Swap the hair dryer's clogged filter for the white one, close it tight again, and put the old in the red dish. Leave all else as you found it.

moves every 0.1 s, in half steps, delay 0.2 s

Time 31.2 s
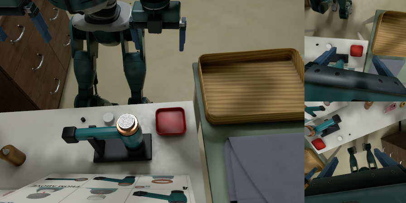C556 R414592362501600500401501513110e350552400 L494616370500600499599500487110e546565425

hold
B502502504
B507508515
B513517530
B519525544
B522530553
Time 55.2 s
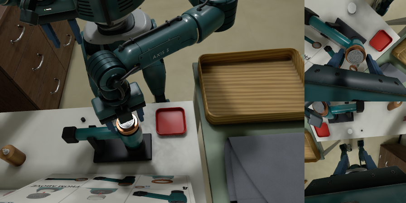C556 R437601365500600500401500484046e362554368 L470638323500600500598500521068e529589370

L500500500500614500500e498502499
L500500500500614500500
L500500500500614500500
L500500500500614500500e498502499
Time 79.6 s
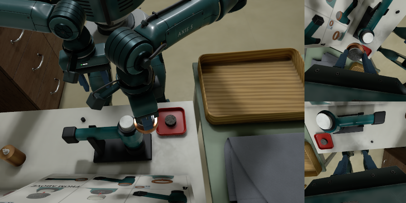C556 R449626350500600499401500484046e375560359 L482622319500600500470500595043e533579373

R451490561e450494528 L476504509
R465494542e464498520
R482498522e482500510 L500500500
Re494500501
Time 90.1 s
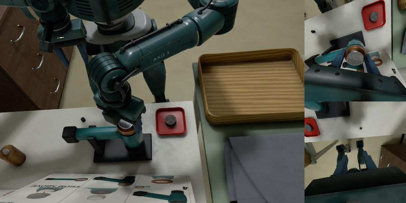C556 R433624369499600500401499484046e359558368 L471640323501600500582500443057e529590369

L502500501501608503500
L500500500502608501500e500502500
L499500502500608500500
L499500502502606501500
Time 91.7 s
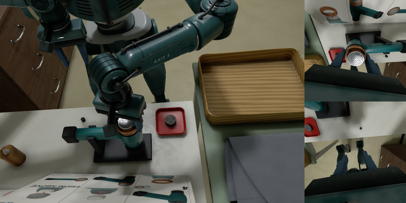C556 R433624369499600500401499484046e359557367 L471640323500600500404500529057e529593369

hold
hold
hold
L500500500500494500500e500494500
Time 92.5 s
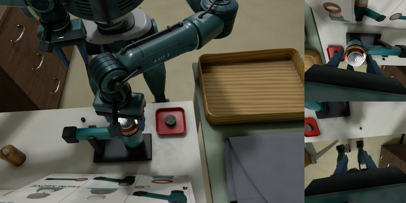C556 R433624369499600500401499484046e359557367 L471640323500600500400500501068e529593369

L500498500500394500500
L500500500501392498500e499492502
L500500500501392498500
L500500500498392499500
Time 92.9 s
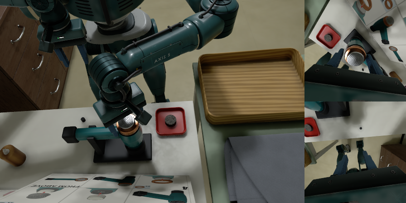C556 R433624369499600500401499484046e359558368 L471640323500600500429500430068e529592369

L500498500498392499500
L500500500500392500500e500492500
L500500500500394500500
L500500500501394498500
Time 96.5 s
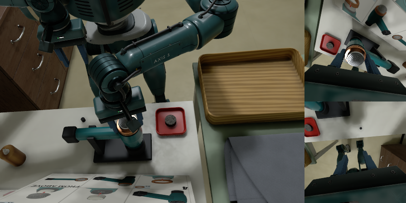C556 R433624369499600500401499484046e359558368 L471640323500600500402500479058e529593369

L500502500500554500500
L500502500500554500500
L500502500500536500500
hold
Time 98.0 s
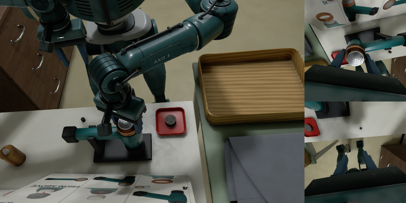C556 R433624369499600500401499484046e359558368 L471640323500600500410500544058e529594369

hold
L500502500
hold
L498496499
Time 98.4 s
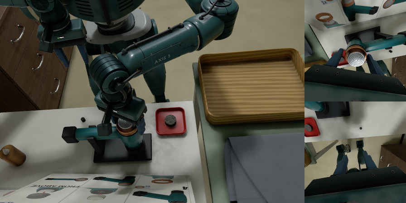C556 R433624369499600500401499484046e359558368 L471640323500600500411500545076e530594369

L500482500
L500466500
L500454500e496468502
L499448502
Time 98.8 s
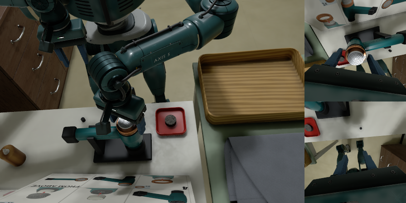C556 R433624369499600500401499484046e359558368 L471637323500600500411500545076e529592369

L499446509
L497446517
L495444532
L493444545
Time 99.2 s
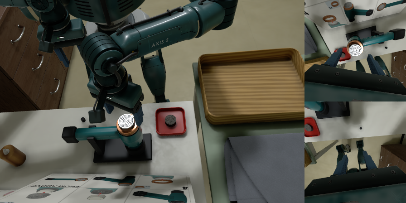C556 R433624369499600500401499484046e359558368 L470626325500600500411500545076e529586370

L494454544
L493468534e506470509
L496484518
L499494506
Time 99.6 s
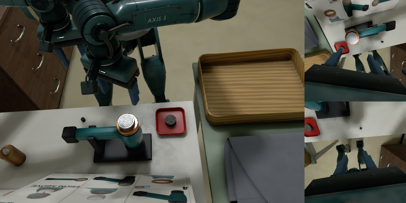C556 R433624369499600500401499484046e359558368 L469616334500600500411500545076e531580372

hold
hold
hold
hold
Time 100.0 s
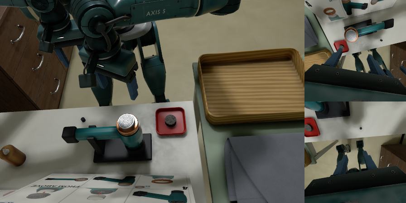C556 R433624369499600500401499484046e359558368 L469615334500600500411500545076e531579372

hold
hold
hold
hold
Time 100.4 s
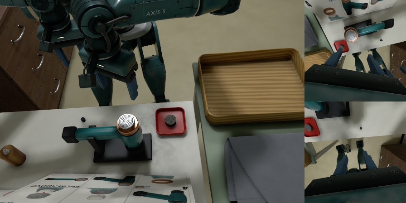C556 R433624369499600500401499484046e359558368 L469615334500600500411500545076e531579372

hold
hold
hold
hold
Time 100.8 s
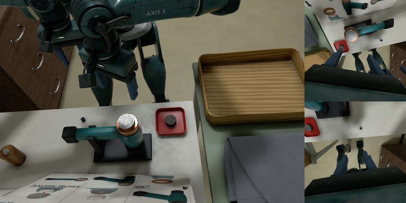C556 R433624369499600500401499484046e359558368 L469615334500600500411500545076e531579372

done
